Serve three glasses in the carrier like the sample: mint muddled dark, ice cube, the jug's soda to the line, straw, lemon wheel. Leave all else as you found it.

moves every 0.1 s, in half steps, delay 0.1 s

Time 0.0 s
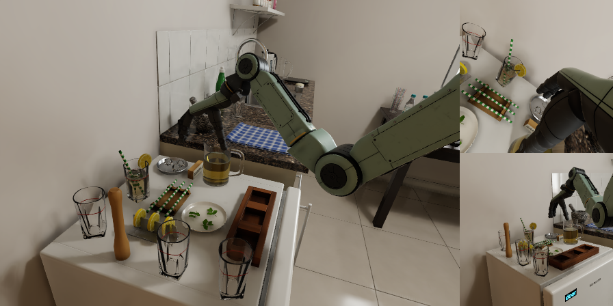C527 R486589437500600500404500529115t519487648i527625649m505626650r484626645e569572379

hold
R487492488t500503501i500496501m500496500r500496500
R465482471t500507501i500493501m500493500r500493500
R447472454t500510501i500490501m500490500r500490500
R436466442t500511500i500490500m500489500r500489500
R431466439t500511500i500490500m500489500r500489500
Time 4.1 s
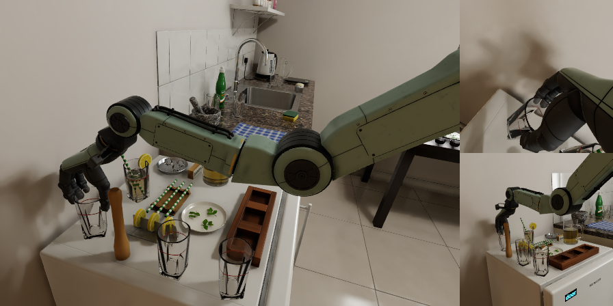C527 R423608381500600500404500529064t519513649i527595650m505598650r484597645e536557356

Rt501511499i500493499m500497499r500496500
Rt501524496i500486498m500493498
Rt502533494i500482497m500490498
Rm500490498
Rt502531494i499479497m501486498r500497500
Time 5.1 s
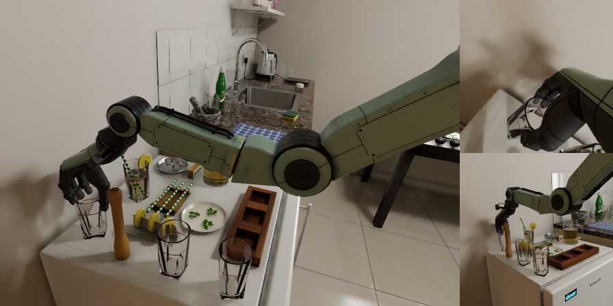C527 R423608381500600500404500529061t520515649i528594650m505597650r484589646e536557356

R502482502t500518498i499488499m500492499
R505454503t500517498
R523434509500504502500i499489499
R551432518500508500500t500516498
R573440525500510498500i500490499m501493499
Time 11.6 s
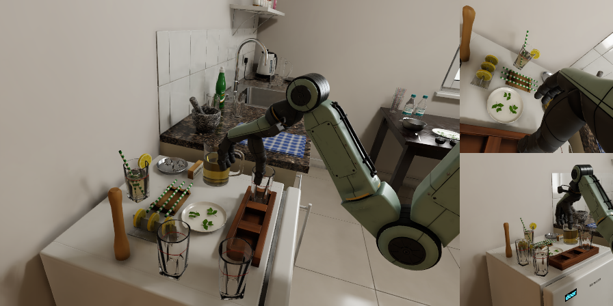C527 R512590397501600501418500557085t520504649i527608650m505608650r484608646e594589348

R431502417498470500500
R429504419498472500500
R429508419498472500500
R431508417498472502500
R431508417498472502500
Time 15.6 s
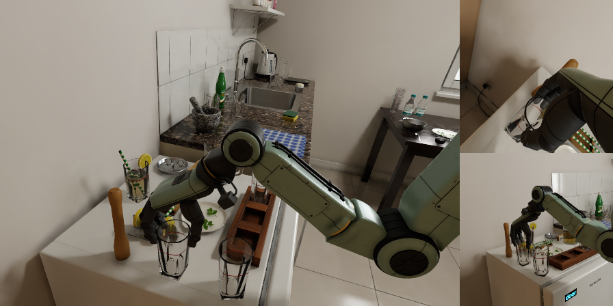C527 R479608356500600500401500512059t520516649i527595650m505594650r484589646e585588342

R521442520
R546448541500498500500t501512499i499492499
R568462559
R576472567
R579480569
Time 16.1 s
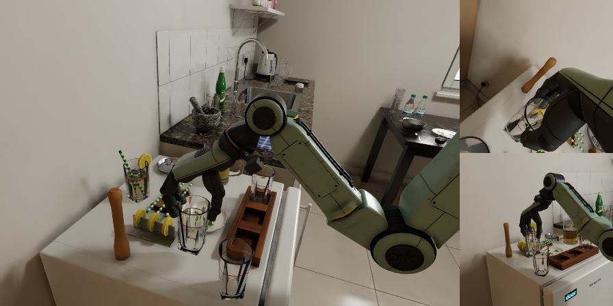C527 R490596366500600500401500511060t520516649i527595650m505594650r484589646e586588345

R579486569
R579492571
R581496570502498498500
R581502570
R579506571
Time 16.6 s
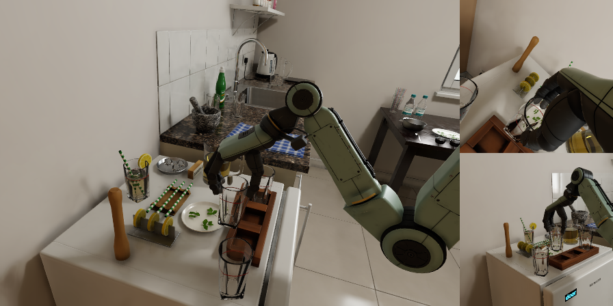C527 R511594386500600500401500510060t520516649i527595650m505594650r484589646e595590347

R571508564
R558508551
R538506533
R515502513
hold
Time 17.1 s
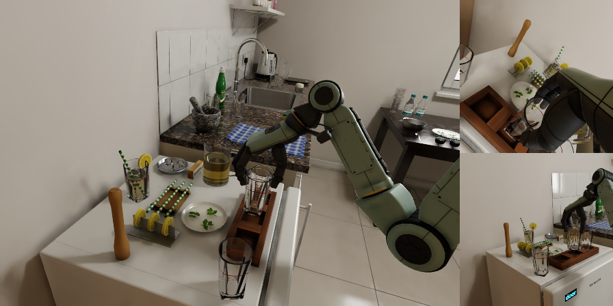C527 R527596399500600500401500510060t520516649i527595650m505594650r484589646e601590348

R500498500t500513498
hold
R500506500
R500520498
R500528498
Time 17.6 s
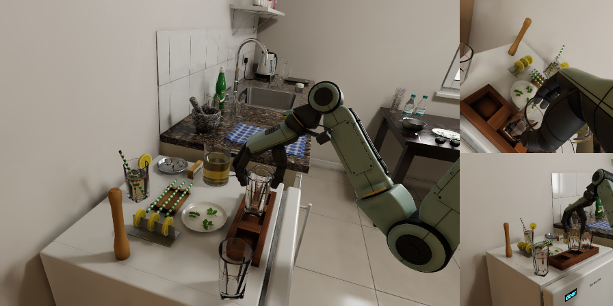C527 R527597399500600500401500510060t520516648i527595650m505594650r484589646e601590348

R500526498
R500524498
R500520500
R502516500
R502512500
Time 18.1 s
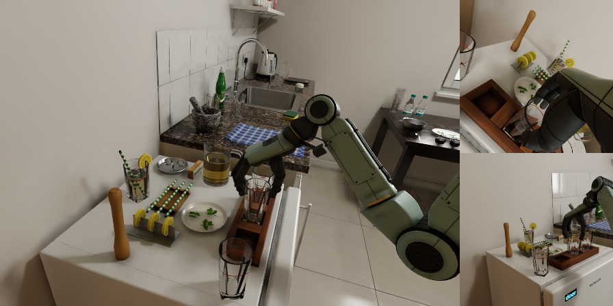C527 R526604399500600500401500510060t520516648i527595650m505594650r484589646e604591344

R500508500
hold
R500500500
Rt501514499i500491499
hold
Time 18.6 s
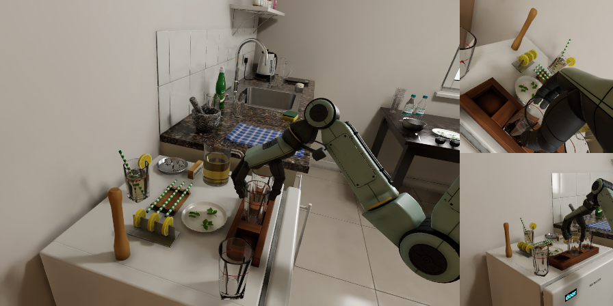C527 R526606399500600500401500510060t520516648i527595650m505594650r484589646e605591343

R500502500t500507500i500496500m500498500
Rt499500500i499500500m500500501
Rt500499500i500501500m500501500r500501500
hold
Rt500499500i500501500m500501500r500502500
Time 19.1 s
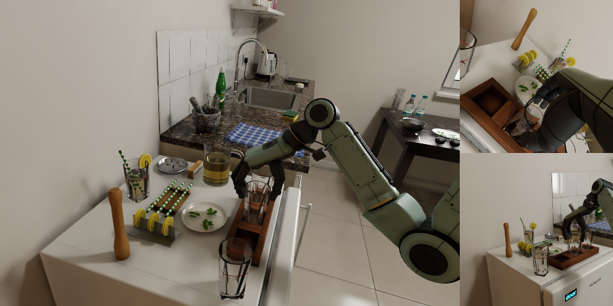C527 R526606399500600500401500510063t520514648i527596650m505595650r484589646e605591343

Ri500502500m500502500r500502500
Rt500496500i500505500m500506500r500506500
Rt500493500i500508500m500509500r500512500
Rt499491500i500510500m500510500r500516500
Rt499494500i500507500m500507500r500513500
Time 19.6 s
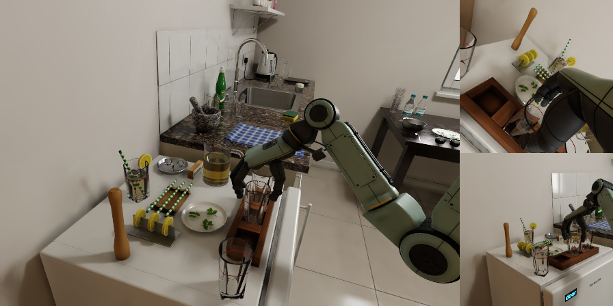C527 R526606399500600500401500510074t520509649i527603650m505602650r484598646e605591343

hold
hold
hold
hold
R500486500
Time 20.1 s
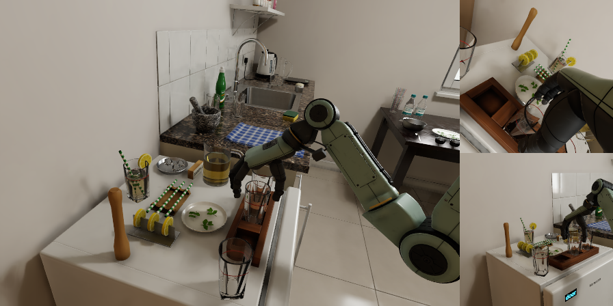C527 R526606399500600500401500510084t519504648i527608650m505607650r484608646e605591343

R500460500
R496444491
R491444469
R484454444500502500500
R477468423500504500500
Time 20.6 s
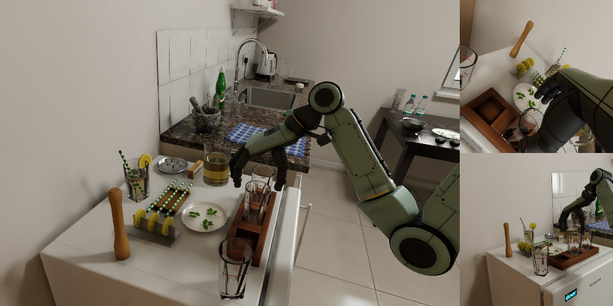C527 R525595394500600501401500511084t519504648i527608650m505607650r484608646e602590346

R472480410498506500500
R471488406498506500500
R471494406498504500500
R472498408498504500500
R474502409498504502500
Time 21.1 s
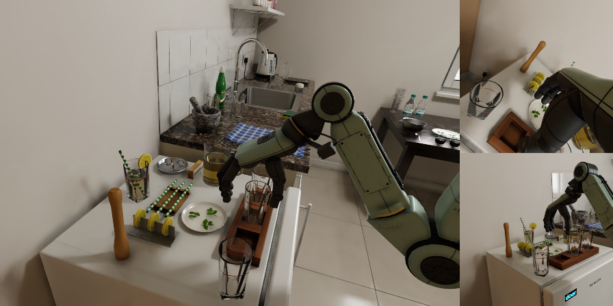C527 R518590369501600500401500516084t519504648i527608650m505607650r484608646e604591341

R474508409498504502500
R476512417500504500500
R479512433500504500500
R486510454
R493504479
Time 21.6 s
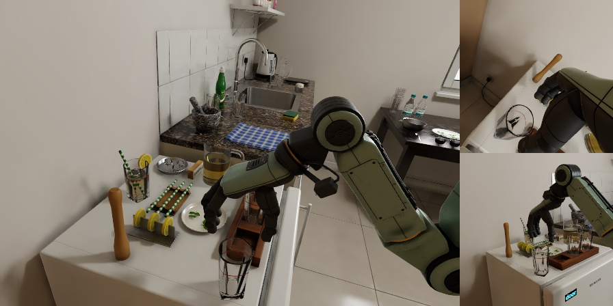C527 R511593348500600501402500520084t519504648i527608650m505607650r484608646e606591337

hold
R500500500498500500500
R500500500
hold
R500508500
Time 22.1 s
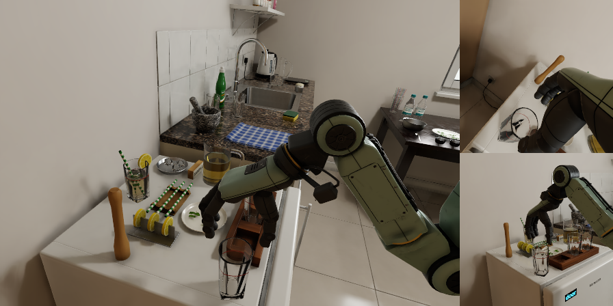C527 R511593346500600500402500520084t519504648i527608650m505607650r484608646e606591337

R502530500
R503546497
R502548498
R500546500
R500542500
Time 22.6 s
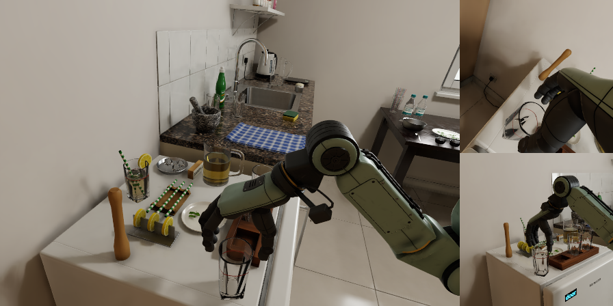C527 R511603346500600500402500520084t519504648i527608650m505607650r484608646e613591337

R500534500
R500518500
hold
hold
hold
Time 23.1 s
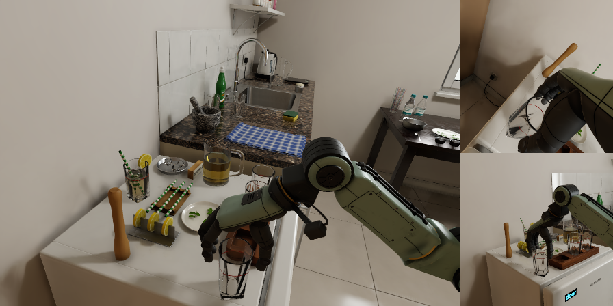C527 R511609346500600500402500520084t519504648i527608650m505607650r484608646e617591336

Rt500504500i500498500m500497500r500498500
Rt500508500i500494500m500494500r500494500
Rt500511500i500491500m500491500r500491500
Rt500512500i500489500m500489500r500489500
Rt500504500i500495500m500495500r500495500
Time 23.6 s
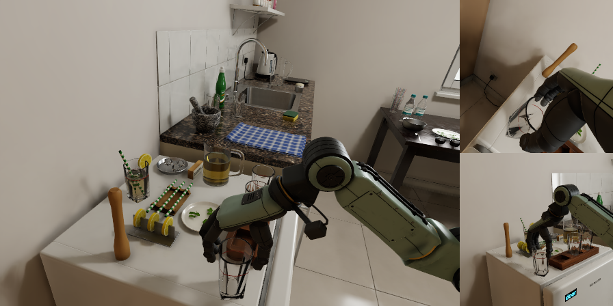C527 R511609346500600500402500520069t519513649i527601650m505600650r484601646e617591336

Rt500499500i500495500m500499500r500495500
Rt500502500i500499500m500498499r500495500
Rt501516499i500492499m500494499
Rt502529496i499485498m500491498
Rt502532494i499482497m500489498
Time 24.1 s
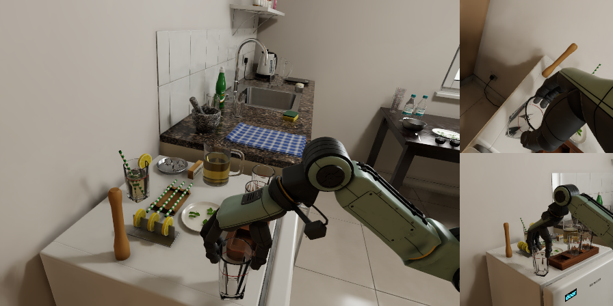C527 R511609346500600500402500520061t520516649i527595650m505597650r484593646e617591336

Ri499481497m501487498
Rt501527495i500483498m501488498r500497500
Rt500523496i500485498m501489498
Rt500520497i500487499
Rt500517498i499489499m500491499
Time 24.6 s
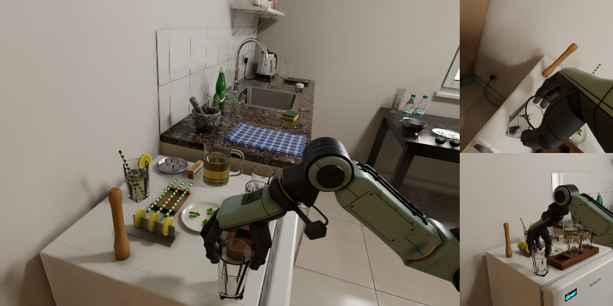C527 R511609346500600500402500520059t520517649i528595650m505597650r484590646e617591336

Rt499516498i499490499
R500490502t499515498m500492499
R501468504t499514498
R503448512500506500500i500491499
R509442533500514500500t500513498m501493498
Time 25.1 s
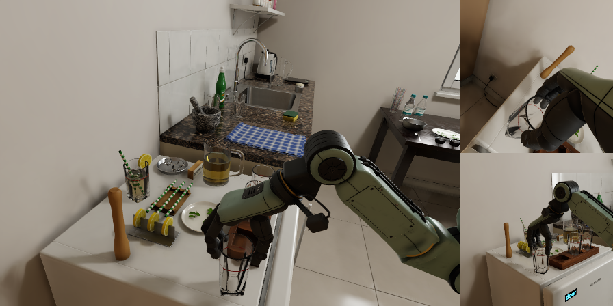C527 R511604346500600500402500521060t519516649i527595650m505597650r484589646e616591336

R516448556500522500500i500492499
R522462573500528500500
R522478581500532500500t500515498
R523492585502534500500
R523502579502532498500t500517498i500492499
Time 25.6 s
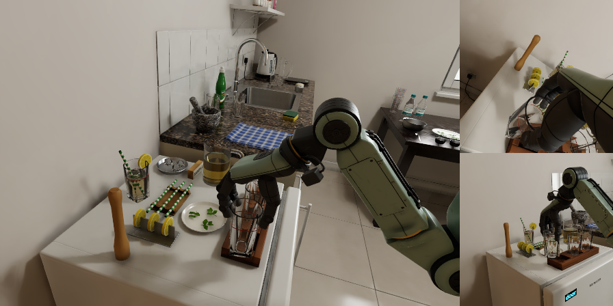C527 R516594364499600499410500544060t519516648i527594650m505596650r484589646e610591337

R518508564502524498500
R511508543502516500500
R506504519502508500500t500516498
hold
hold
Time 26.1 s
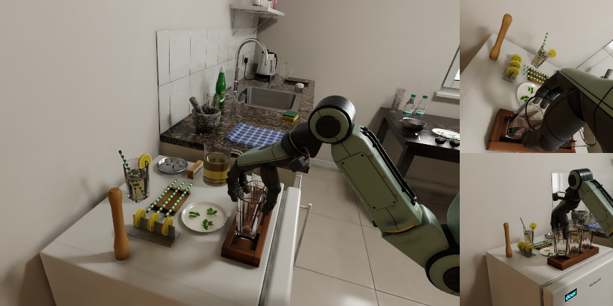C527 R520596376500600500419500558060t519516648i528594650m505596650r484589646e610591337

hold
R500512500
R500526500
R500528500
R500524500
